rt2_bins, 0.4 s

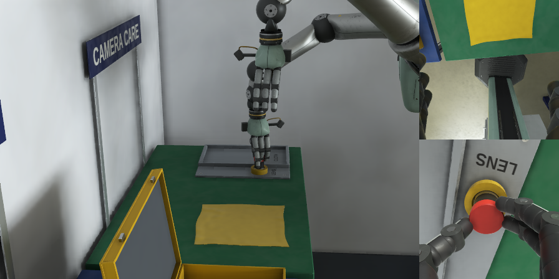R 581 -266 71, -1 1 -100, -49 87 1, 30, tips 0 -27 144, 23 16 146, 0 21 146, -23 77 145. L 460 154 401, 0 0 -100, 0 -100 0, 126, tips 0 76 145, 23 -74 147, 0 -74 147, -23 -74 147. Base. Camera 193 1608 792, 27 -91 -32, -96 -28 -2

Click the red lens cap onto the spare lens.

0 128 128 128 128 128 128 186 128 120 129 128 135 130 128 136 130 128 128 128 128 128 128 128 128 128 0 128 128 128 128 128 128 128 128 128 128 128 128 128 128 128
